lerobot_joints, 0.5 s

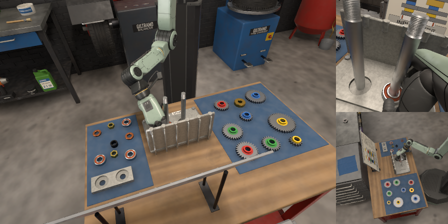R joints 10 5 91 39 -78 -30, 551 79 33, -19 36 -91, 90 43 -1, 24, tips 22 26 130, 22 85 131, 8 54 76, -14 51 68. Torso joints 708. Base. Camera 1082 241 666, -68 -20 -70, -23 97 -6
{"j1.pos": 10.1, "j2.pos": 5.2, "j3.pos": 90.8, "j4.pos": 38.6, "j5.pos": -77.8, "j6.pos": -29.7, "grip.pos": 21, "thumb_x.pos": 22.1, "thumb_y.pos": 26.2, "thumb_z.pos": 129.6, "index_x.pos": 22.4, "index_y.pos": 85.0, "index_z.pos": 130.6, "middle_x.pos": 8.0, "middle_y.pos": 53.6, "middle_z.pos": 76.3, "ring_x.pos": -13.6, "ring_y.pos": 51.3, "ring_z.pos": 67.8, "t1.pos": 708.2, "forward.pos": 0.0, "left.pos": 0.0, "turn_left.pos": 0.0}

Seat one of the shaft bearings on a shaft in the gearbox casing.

{"j1.pos": 10.0, "j2.pos": 5.1, "j3.pos": 90.0, "j4.pos": 38.6, "j5.pos": -76.9, "j6.pos": -30.1, "grip.pos": 22, "thumb_x.pos": 22.4, "thumb_y.pos": 24.9, "thumb_z.pos": 129.7, "index_x.pos": 22.5, "index_y.pos": 85.8, "index_z.pos": 130.2, "middle_x.pos": 7.9, "middle_y.pos": 53.6, "middle_z.pos": 76.2, "ring_x.pos": -13.6, "ring_y.pos": 51.4, "ring_z.pos": 68.2, "t1.pos": 708.1, "forward.pos": 0.0, "left.pos": 0.0, "turn_left.pos": 0.0}
